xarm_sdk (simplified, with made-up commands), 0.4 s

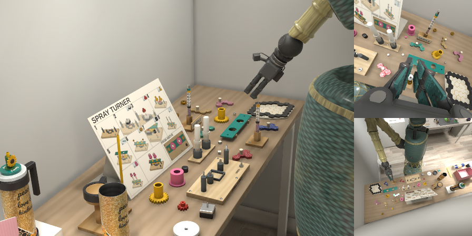R 653 -172 220, 48 31 -82, 54 -84 0, 13. Base. Camera -673 1050 926, 76 -50 -41, -56 -83 -3
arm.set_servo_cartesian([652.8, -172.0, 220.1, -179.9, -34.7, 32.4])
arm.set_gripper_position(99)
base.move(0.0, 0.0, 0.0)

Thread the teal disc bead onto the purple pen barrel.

arm.set_servo_cartesian([645.9, -180.9, 216.5, -179.9, -34.7, 32.4])
arm.set_gripper_position(3)
base.move(0.2, 0.0, 0.0)
